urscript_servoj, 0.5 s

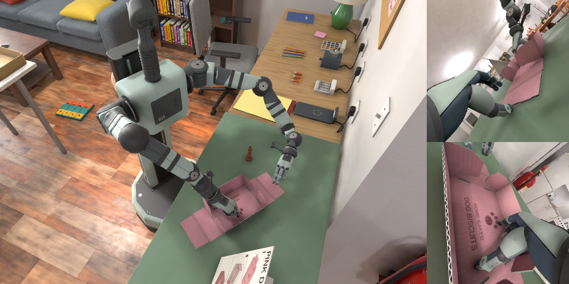R joints 121 9 29 98 12 9 -31, 558 -58 10, 2 0 -100, 88 48 2, 61, tips 13 -12 102, 13 86 105, 5 37 62, -8 34 55. L joints 86 43 44 59 -46 -42 -75, 599 193 29, 25 -59 -76, -30 70 -64, 43, tips 12 -13 105, 19 -68 106, 5 -68 105, -8 -34 56. Torso joints 625. Base. Camera 910 -441 1043, -49 43 -76, 67 74 0
servoj([2.1122, 0.1596, 0.5043, 1.7156, 0.2063, 0.1531, -0.5491]) # right
rq_move(63) # right
set_thumb([0.013, -0.012, 0.102]) # right
set_index([0.013, 0.086, 0.105]) # right
set_middle([0.005, 0.037, 0.062]) # right
set_ring([-0.008, 0.034, 0.055]) # right
servoj([1.4998, 0.7444, 0.7647, 1.0362, -0.8059, -0.7374, -1.3046]) # left
rq_move(120) # left
set_thumb([0.012, -0.013, 0.105]) # left
set_index([0.019, -0.068, 0.106]) # left
set_middle([0.005, -0.068, 0.105]) # left
set_ring([-0.008, -0.034, 0.056]) # left
set_torso([0.625])
set_base([0.000, 0.000, 0.0000])

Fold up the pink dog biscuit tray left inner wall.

servoj([2.0763, 0.1488, 0.4974, 1.6961, 0.2053, 0.1513, -0.5502]) # right
rq_move(111) # right
set_thumb([0.015, -0.006, 0.103]) # right
set_index([0.014, 0.074, 0.107]) # right
set_middle([0.005, 0.037, 0.063]) # right
set_ring([-0.008, 0.034, 0.056]) # right
servoj([1.5265, 0.7268, 0.7368, 1.0839, -0.7905, -0.6861, -1.3201]) # left
rq_move(105) # left
set_thumb([0.013, -0.007, 0.105]) # left
set_index([0.019, -0.067, 0.106]) # left
set_middle([0.005, -0.067, 0.105]) # left
set_ring([-0.008, -0.034, 0.055]) # left
set_torso([0.624])
set_base([0.000, 0.000, 0.0002])
